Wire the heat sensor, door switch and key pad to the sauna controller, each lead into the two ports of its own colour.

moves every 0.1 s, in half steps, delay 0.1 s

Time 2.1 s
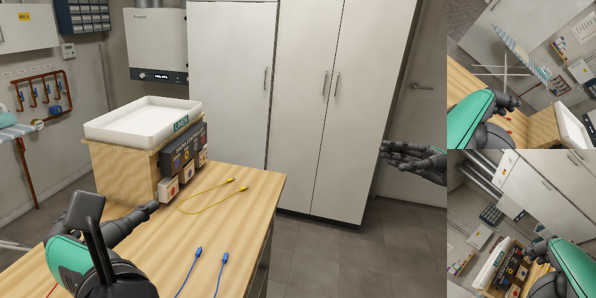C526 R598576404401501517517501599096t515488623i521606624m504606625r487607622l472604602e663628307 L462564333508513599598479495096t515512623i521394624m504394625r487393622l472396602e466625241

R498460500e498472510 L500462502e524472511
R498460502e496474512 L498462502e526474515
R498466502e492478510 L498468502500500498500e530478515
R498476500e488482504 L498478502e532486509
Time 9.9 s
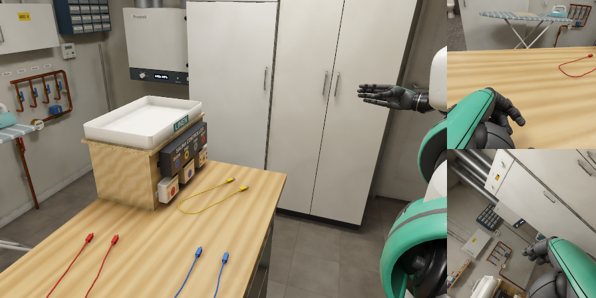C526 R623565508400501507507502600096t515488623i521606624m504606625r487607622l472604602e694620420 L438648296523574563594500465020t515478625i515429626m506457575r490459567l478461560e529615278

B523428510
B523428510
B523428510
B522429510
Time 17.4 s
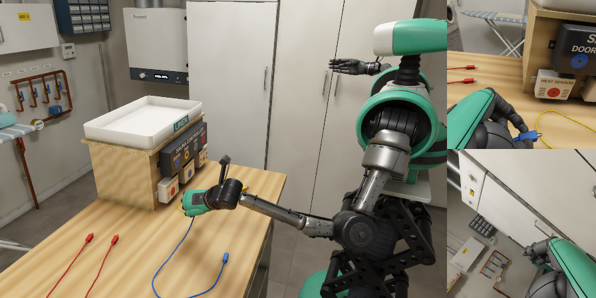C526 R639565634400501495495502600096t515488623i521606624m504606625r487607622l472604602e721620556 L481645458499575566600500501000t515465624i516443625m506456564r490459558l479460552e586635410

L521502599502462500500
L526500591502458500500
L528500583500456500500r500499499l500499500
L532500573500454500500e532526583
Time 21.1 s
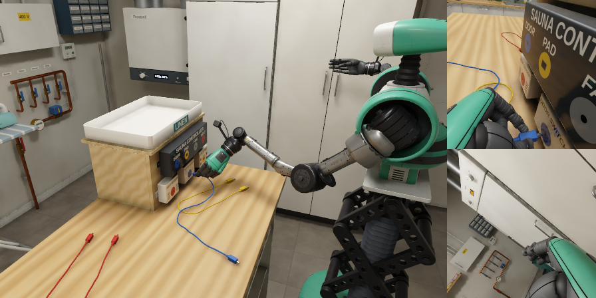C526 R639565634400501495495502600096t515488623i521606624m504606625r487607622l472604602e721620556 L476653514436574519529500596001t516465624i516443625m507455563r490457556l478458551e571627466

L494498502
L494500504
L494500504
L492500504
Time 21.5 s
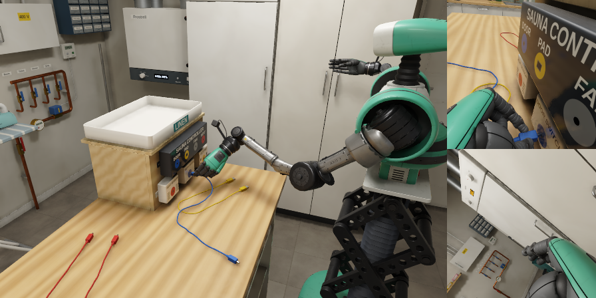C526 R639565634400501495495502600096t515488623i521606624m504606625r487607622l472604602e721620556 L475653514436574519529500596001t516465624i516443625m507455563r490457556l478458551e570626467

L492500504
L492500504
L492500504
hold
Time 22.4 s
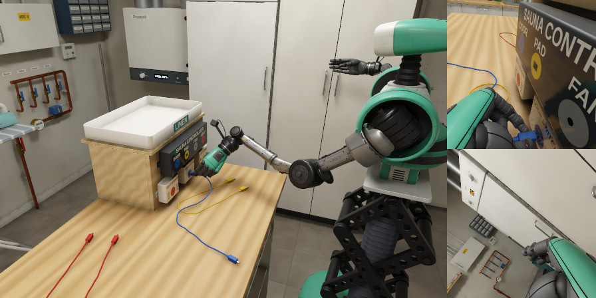C526 R640565634400501495495502600096t515488623i521606624m504606625r487607622l472604602e721620556 L474653515436574519528500596000t514464624i516443625m507455563r490457556l478458551e569625468

L488502508
hold
L492502506
hold
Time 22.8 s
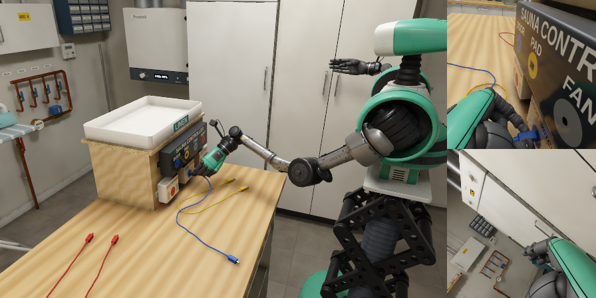C526 R639565634400501495495502600096t515488623i521606624m504606625r487607622l472604602e721620556 L473653515436574519528500596000t515464624i516443625m507455563r490457556l478458551e569624469

hold
L494500502
L498500500
L502500498
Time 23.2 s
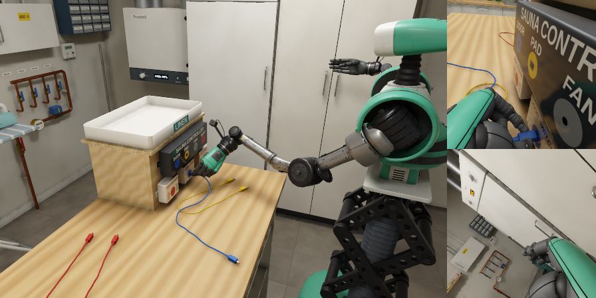C526 R639565634400501495495502600096t515488623i521606624m504606625r487607622l472604602e721620556 L473653515436574519529500596000t515464624i516443625m507455563r490457556l478458551e569624469

L506500498
L506500498
hold
hold
L500500500t504480492i504520491
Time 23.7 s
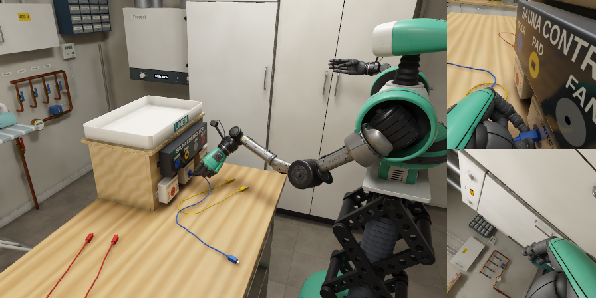C526 R639565634400501495495502600096t515488623i521606624m504606625r487607622l472604602e721620556 L474653515436574519529500596001t516464624i516443625m507455563r490457556l478458551e569625468

L498500502t501493498i501507498
Lt500501500i500499500
L500498500t500501500i500499500
L512490496500502500500t500502500i500499500
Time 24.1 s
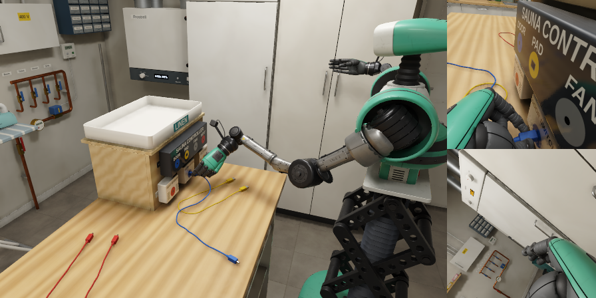C526 R639565634400501495495502600096t515488623i521606624m504606625r487607622l472604602e721620556 L474653515436574519529500596002t516466624i516442626m507455563r490457556l478458551e569625468

L522478491500506500500t501502500i500499500
L526476487500522500500t500505500i499495500m500500502r500501501l500501501e507532444
L524478487500538500500t499510500i499489500r500501502l500500503e506536420
L520482487500548500500t499509500m500501507r500502506l501502505
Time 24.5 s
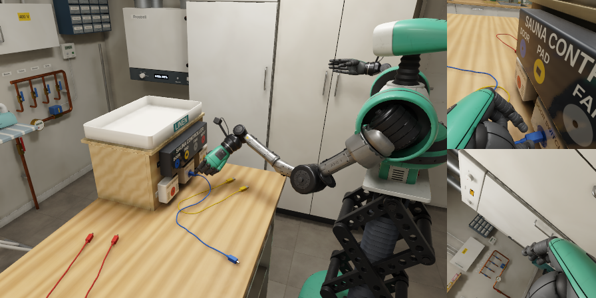C526 R639565634400501495495502600096t515488623i521606624m504606625r487607622l472604602e721620556 L477650514437574524536500593006t516468624i516439626m507455563r490457556l478458551e571629462

L516482486500548500500m500503506r500501504l500501503
L516482484500548500500m500501507r500502506l501502505
L516484484500548500500m500500505r500501505
L514484482500548500500l501501503
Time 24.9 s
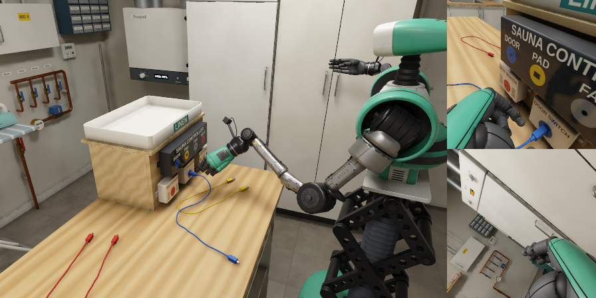C526 R639565634400501495495502600096t515488623i521606624m504606625r487607622l472604602e721620556 L482645511452574546569500572019t515477624i515429626m507457571r490460562l478461557e574635441

L511484480500548500500l500500502e498494420
L509486478500548500500m500500501r500500501l500500501e494484418
L507490476502548500500e494480420
L505490472502548500500e494474424
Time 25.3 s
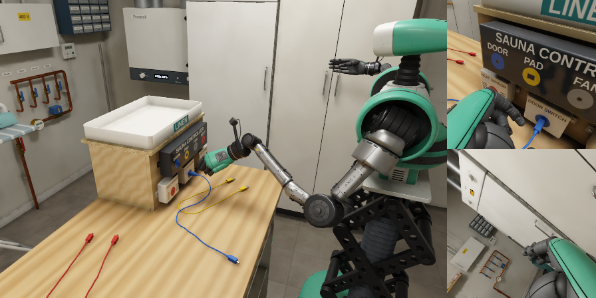C526 R639565634400501495495502600096t515488623i521606624m504606625r487607622l472604602e721620556 L486642508471575560590500543019t515477624i515429626m507457573r490460566l478461559e573633424

L503492472500548500500e490466428
L499494472500546500500e486458434
L497498470500546500500
L497498470500548498500
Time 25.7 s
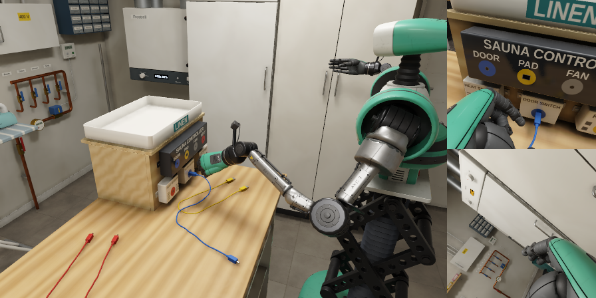C526 R639565634400501495495502600096t515488623i521606624m504606625r487607622l472604602e721620556 L487641502493574566600501510019t515477624i515429626m507457574r490460566l478461559e571625410

L493498470500548498500
L491498472500546500500
L493500472500546500500
L495498474500548500500
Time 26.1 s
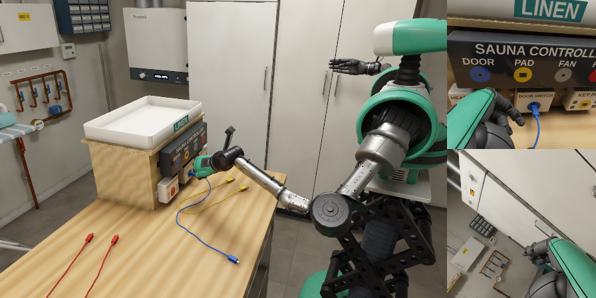C526 R639565634400501495495502600096t515488623i521606624m504606625r487607622l472604602e721620556 L487641497514575565598500479019t515477624i515429626m507457574r490460566l478461559e567618405

L495498474500548500500
L495498476500548500500
L495498476500548500500
L495498476500544500500
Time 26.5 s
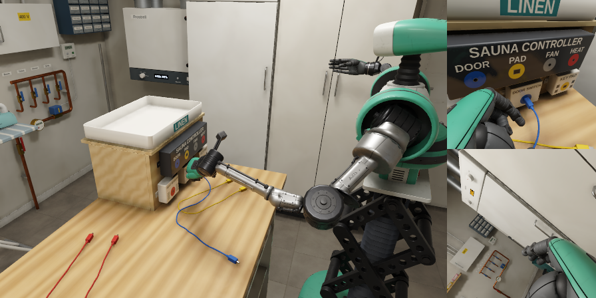C526 R639565634400501495495502600096t515488623i521606624m504606625r487607622l472604602e721620556 L487640491536575556585500447019t515477624i515429626m507457574r490460566l478461559e562615409

L497500476500536500500
L499500474500522500500
L499498474
L498498482500502500500
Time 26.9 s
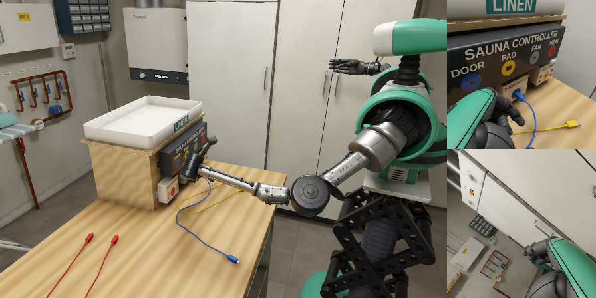C526 R639565634400501495495502600096t515488623i521606624m504606625r487607622l472604602e721620556 L487640484550574545568500426019t515477624i515429626m507457574r490460566l478461559e556611415

hold
hold
hold
L500500500 B500496499
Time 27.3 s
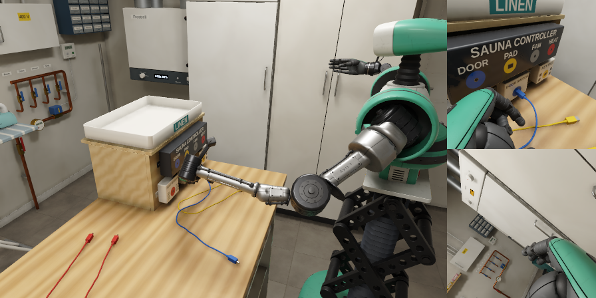C526 R639565634400501495495502600096t515488623i521606624m504606625r487607622l472604602e721620556 L486640483550574545567500426019t515477624i515429626m507457574r490460566l478461559e556611415

B501486497
B502473494
B503462492
L506496512498500502500 B503457491
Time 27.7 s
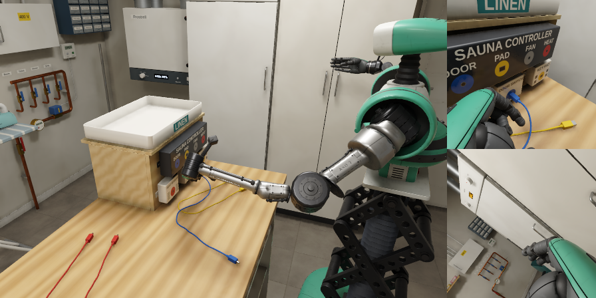C526 R645565642400501497497502600096t515488623i521606624m504606625r487607622l472604602e726620564 L490640493551574545566500425019t515477624i515429626m507457574r490460566l478461559e559611426

B502459492
B502469494
B501484497
hold
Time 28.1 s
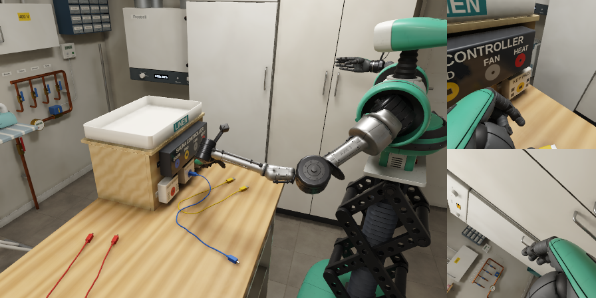C526 R656566658400501498498503600096t515488623i521606624m504606625r487607622l472604602e734620575 L498639511551575543565500424019t515477624i515429626m507457574r490460566l478461559e564611440

hold
L496502494
hold
hold
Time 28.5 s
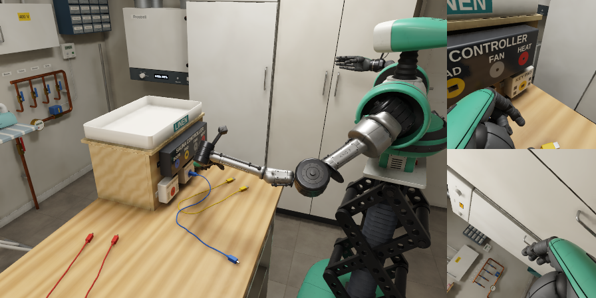C526 R654565654400501498498502600096t515488623i521606624m504606625r487607622l472604602e733620574 L496640508551574544565500424019t515477624i515429626m507457574r490460566l478461559e564611439

hold
hold
hold
hold
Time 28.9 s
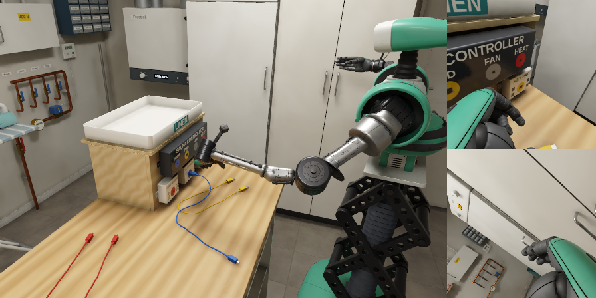C526 R654565655400501498498502600096t515488623i521606624m504606625r487607622l472604602e734620575 L497640509551574543565500424019t515477624i515429626m507457574r490460566l478461559e564611439

L500502500
L500516500
L500532500
L500536498
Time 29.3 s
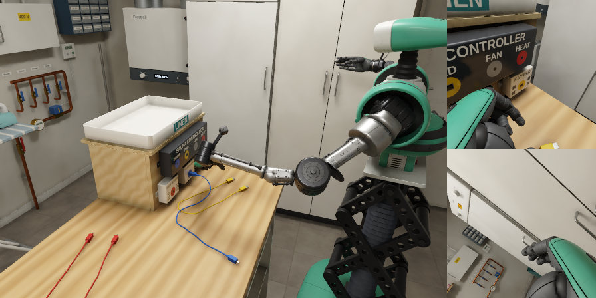C526 R654565655400501498498502600096t515488623i521606624m504606625r487607622l472604602e733620575 L496643509551574543565500424019t515477624i515429626m507457574r490460566l478461559e564612440

L500528496
L500516498
hold
hold
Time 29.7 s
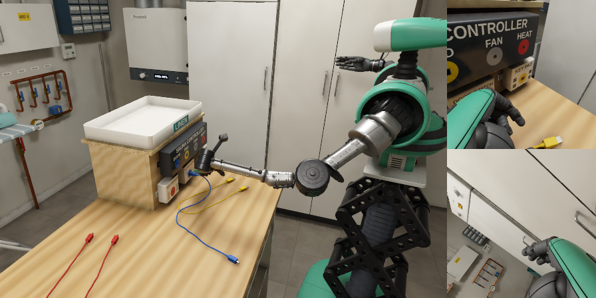C526 R654565655400501498498502600096t515488623i521606624m504606625r487607622l472604602e733620575 L496648509551574543565500424019t515477624i515429626m507457574r490460566l478461559e565613441

hold
L514510512
L529520525498500502500
L541530533498502502500
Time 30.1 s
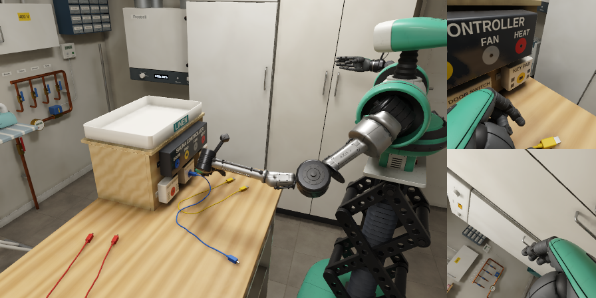C526 R654565655400501498498502600096t515488623i521606624m504606625r487607622l472604602e733620575 L498649511551575543565500424019t515477624i515429626m507457574r490460566l478461559e565614440

L543536533498502502500
L531542527
L516540514
L508532506
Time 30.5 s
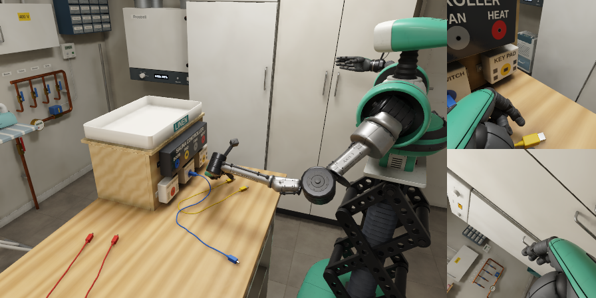C526 R654565655400501498498502600096t515488623i521606624m504606625r487607622l472604602e733620575 L506658517550576541564500423019t515477624i515429626m507457574r490460566l478461559e570620439

L504520502
L500510500
hold
hold
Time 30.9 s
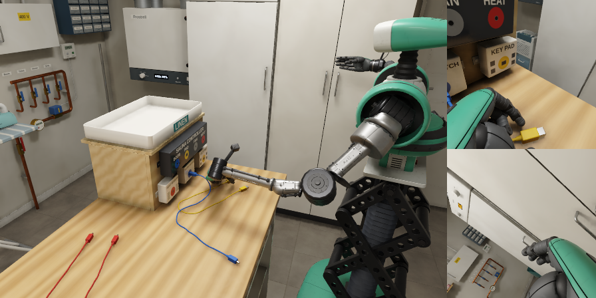C526 R654565655400501498498502600096t515488623i521606624m504606625r487607622l472604602e733620575 L506661517550576542564500423019t515477624i515429626m507457574r490460566l478461559e571621440

hold
L502500500t500496500i500506500
L502502500
L502502500t500496500i500506499
Lt500496500i501507499
Li501506500
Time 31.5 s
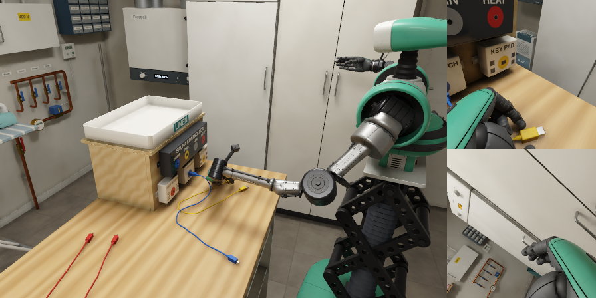C526 R654565655400501498498502600096t515488623i521606624m504606625r487607622l472604602e733620575 L507662517550576542564500423012t515473624i515435625m507457574r490460566l478461559e571621440

Lt500497500
Lt500496500i500504500
Li500505500
Lt499496500i500505500
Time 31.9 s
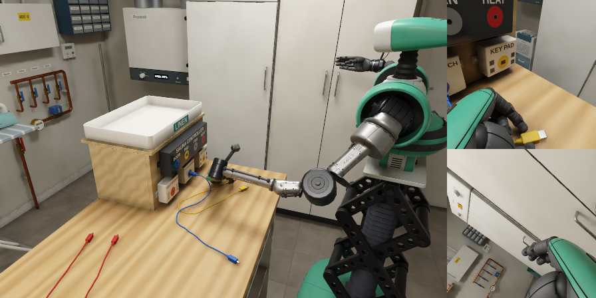C526 R654565655400501498498502600096t515488623i521606624m504606625r487607622l472604602e733620575 L507662517550576542564500423005t515469624i516441625m507457574r490460566l478461559e571621440

L500498500t499500500i500501500
L500488500t501492498i502509497m500500499r500500499l500500499
L500476500t502482494i503517492m500500497r500500497l501500497
L500462498500492500500t502479493i503520491
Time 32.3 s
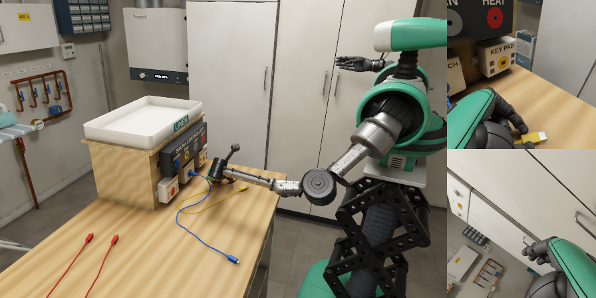C526 R654565655400501498498502600096t515488623i521606624m504606625r487607622l472604602e733620575 L507661517550576542564500423002t515468624i516444625m507457574r490460566l478461559e571621440

L502454500500482500500m500500497r500500497l501499497
L504460500500468500500t499505502i497493503m499500503r500500503l500500502
L504470500500456500500t499502502i493495503l500500503e530490439
L506476502500452500500t501502502
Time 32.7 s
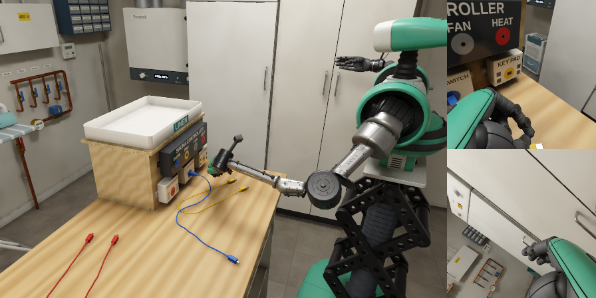C526 R654565655400501498498502600096t515488623i521606624m504606625r487607622l472604602e733620575 L507652518544576548574500432000t514459622i524453623m506457571r490460563l479461556e573619433

L508476506502452498500t500498501i497502500
L508480510502454498500t500496501
L504490508502470500500t500496500i500502500
Lt501493498i501506498
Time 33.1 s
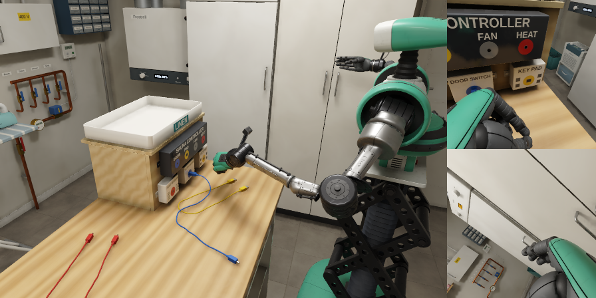C526 R654565655400501498498502600096t515488623i521606624m504606625r487607622l472604602e733620575 L507647519525576560593500462000t515461625i517448625m506457574r490460566l479461559e579617422

Lt502483493i503518493m501500497r500500497l500500498
L500498500500500500500r500500498l501500498
L500484500t501490496i501511496r500500498
L498468498500502500500t500506499i498496499m500500501r500500501l500500501
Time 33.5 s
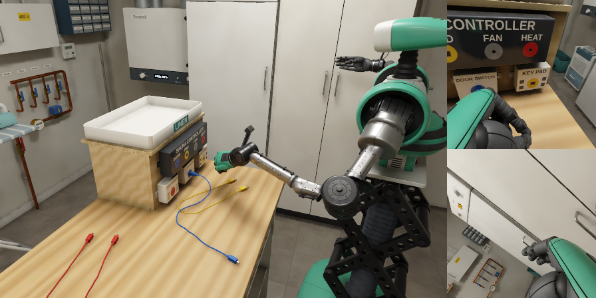C526 R654565655400501498498502600096t515488623i521606624m504606625r487607622l472604602e733620575 L507647520521576562594501467000t515458624i520450626m507457572r490460564l479461558e579616421

L486458488500516500500t500518500i497482500m500500503r500500502
L469454477500532500500t500519500i498478500l500500502
L453464465500540498500i498482501
L445480459502542498500t500507500
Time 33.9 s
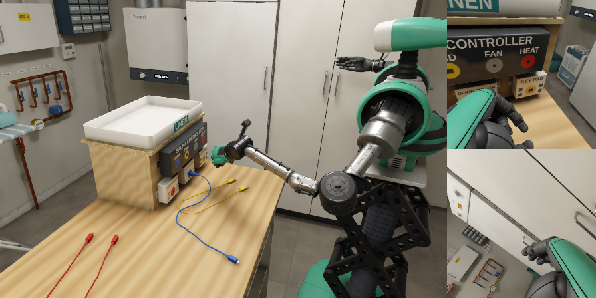C526 R654565655400501498498502600096t515488623i521606624m504606625r487607622l472604602e733620575 L504639517528576559590500456010t515472624i516436625m507457574r490460566l479461559e576614423

L447502459502542498500
L455520463502542500500t501500501
L478536481500538500500
L502546502500530500500i500501499
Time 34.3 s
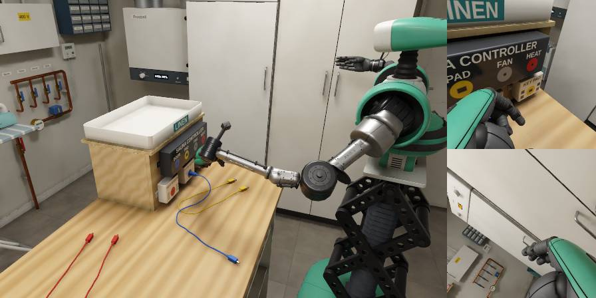C526 R654565655400501498498502600096t515488623i521606624m504606625r487607622l472604602e733620575 L494639507548574547570500428021t515479624i515428626m507457574r490460566l479461560e563610439

L514544510498518500500t500499500
L514534508498508502500
L508518504
L502506502500500500500
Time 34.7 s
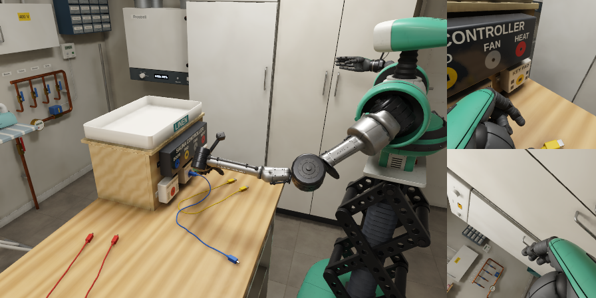C526 R654565655400501498498502600096t515488623i521606624m504606625r487607622l472604602e733620575 L496647509553574540560500420020t515478625i515429625m507457574r490460566l479461560e562611443

hold
hold
hold
hold
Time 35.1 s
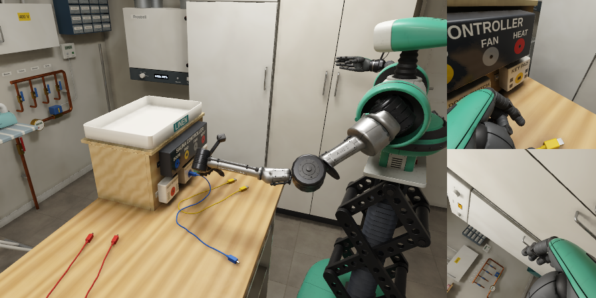C526 R654565655400501498498502600096t515488623i521606624m504606625r487607622l472604602e733620575 L496648509554574540560500420019t515477625i515429625m507457574r490460566l479461560e563612444

B500500499
hold
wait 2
L512508506
L526518515
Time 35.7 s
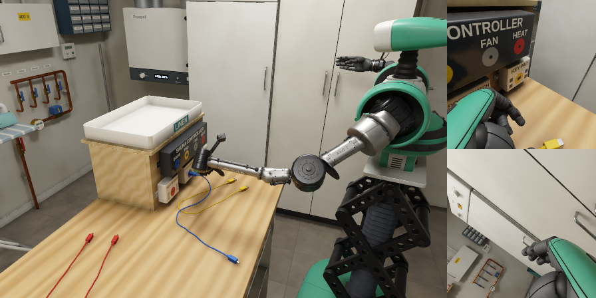C526 R654565655400501499499502600096t515488623i521606624m504606625r487607622l472604602e734620574 L496648510553574540560500420019t515477625i515429625m507457574r490460566l479461560e563612443

L535528523
L541534525
L539538523
L530538519
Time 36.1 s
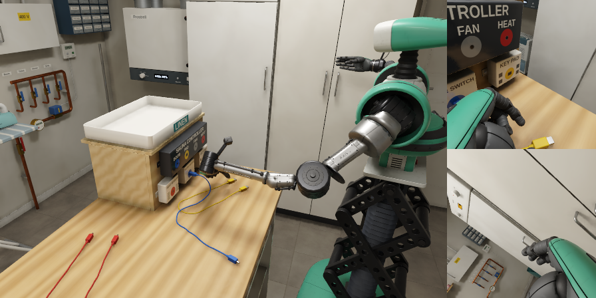C526 R655565655400501499499502600096t515488623i521606624m504606625r487607622l472604602e734620574 L504655514554574540560500420019t515477625i515429625m507457574r490460566l479461560e568618440

L518536512
L510534506
L504524502500498500500
L502514502
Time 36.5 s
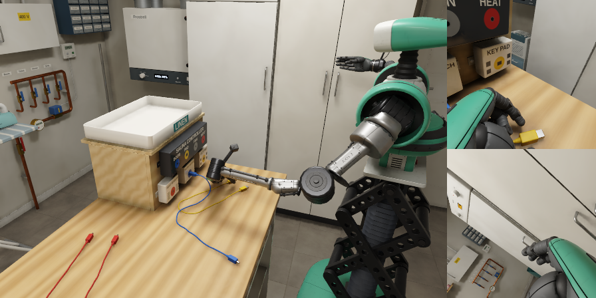C526 R654565655400501499499502600096t515488623i521606624m504606625r487607622l472604602e734620574 L508662517554574540560500420019t515477625i515429625m507457574r490460566l479461560e570620441

L500506500
hold
L500502500
hold
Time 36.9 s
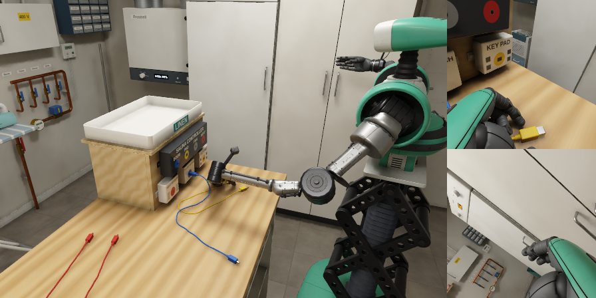C526 R655565655400501499499502600096t515488623i521606624m504606625r487607622l472604602e734620574 L508663517553574541561500421019t516477625i515429625m507457574r490460566l479461560e570621441

hold
L500504500
L500506500t498500499
hold
L502506502
Lt498495500i500503500m500500499
Lt499487498i501511498m500500497r500500497l500500498
Lt500477495i502520495
L502502500t501473491i504525491m500500497l501500497
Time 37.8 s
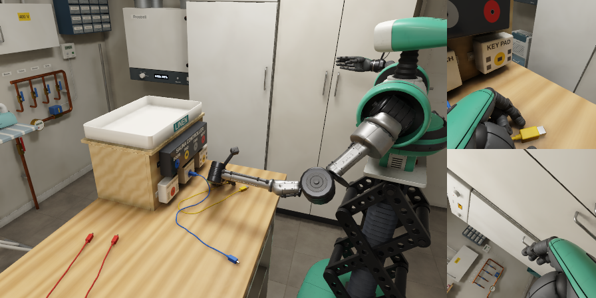C526 R655565655400501499499502600096t515488623i521606624m504606625r487607622l472604602e734620574 L508664517553574541561500421015t517474624i516432625m507457573r490460566l479461559e570621442

L500498500t500478492i503519493m500500497r500500497l501499497
L500496500t500483494i502516494m500500497
Lt500491498i500509498m500500497r500500497l500500498
Lt500494499i500507499m500500497r500500497l500500498
